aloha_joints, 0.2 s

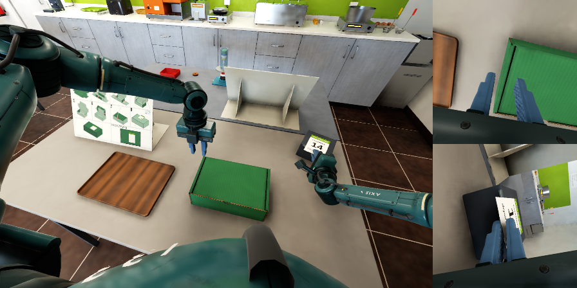R joints 66 36 -116 75 -29 -52 48, 648 -266 78, 97 -6 -24, 23 -9 97, 6. L joints 102 29 -124 89 102 -63 51, 501 163 155, 0 0 -100, -4 -100 0, 28. Torso joints 492. Base. Head 12 45. Camera 109 17 602, 69 15 -71, 21 -98 0
[1.786, 0.514, -2.163, 1.555, 1.785, -1.096, 0.896, 0.26, 1.160, 0.637, -2.027, 1.302, -0.512, -0.913, 0.842, 0.06, 0.492, 0.000, 0.000, 0.000, 0.211, 0.786]

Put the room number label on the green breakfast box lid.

[1.785, 0.513, -2.162, 1.553, 1.786, -1.096, 0.895, 0.26, 1.159, 0.636, -2.027, 1.299, -0.512, -0.911, 0.842, 0.03, 0.492, 0.000, 0.000, 0.000, 0.208, 0.784]
